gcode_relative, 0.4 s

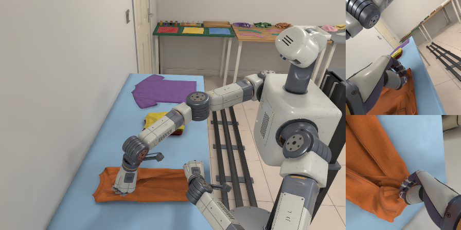R 660 126 34, 44 -52 -73, -6 79 -61, 0, tips 16 43 122, 21 57 125, 4 57 124, -13 53 122, -27 56 109. L 370 48 25, 4 -50 -87, -7 87 -50, 0, tips 15 -43 121, 21 -58 124, 4 -58 124, -13 -55 122, -27 -57 109. Base. Camera 426 797 816, 5 -83 -55, -100 -6 1

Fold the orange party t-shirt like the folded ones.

T1 G91 G1 X-0.6 Y0.3 Z-0.5 A2.2 B0.2 C-0.3 S0.3
T1 M100 (thumb) -0.4 -6.0 1.8
T1 M100 (index) 0.2 3.1 0.8
T1 M100 (middle) 0.0 1.4 0.4
T1 M100 (ring) 0.0 3.2 0.0
T1 M100 (little) -0.5 2.3 0.0
T2 G91 G1 X0.1 Y1.2 Z0.6 A2.5 B0.2 C0.0 S0.0
T2 M100 (thumb) 0.0 4.9 2.2
T2 M100 (index) 0.2 -2.8 0.7
T2 M100 (middle) 0.0 -1.6 1.0
T2 M100 (ring) 0.0 -3.1 0.0
T2 M100 (little) -0.1 -2.3 0.0
